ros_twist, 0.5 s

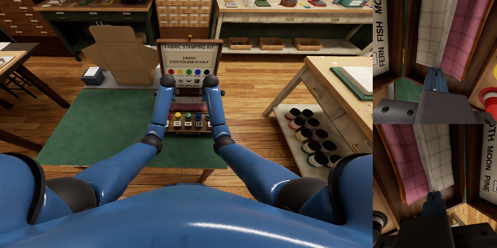R 684 -119 879, 38 0 -93, 93 0 38, 3. L 684 92 880, 37 0 -93, -93 -1 -37, 2. Base. Head 0 58. Camera 99 0 1498, 53 0 -85, 0 -100 0

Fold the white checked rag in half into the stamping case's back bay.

right_twist: {linear: {x: -0.056, y: 0.001, z: -0.045}, angular: {x: 0.00, y: 0.00, z: 0.00}}
right_gripper: {position: 0.001}
left_twist: {linear: {x: -0.056, y: 0.001, z: -0.046}, angular: {x: 0.00, y: 0.00, z: 0.00}}
left_gripper: {position: 0.000}
cmd_vel: {linear: {x: 0.000, y: 0.000}, angular: {z: 0.000}}
head: {pan: 0.00, tilt: 0.00}
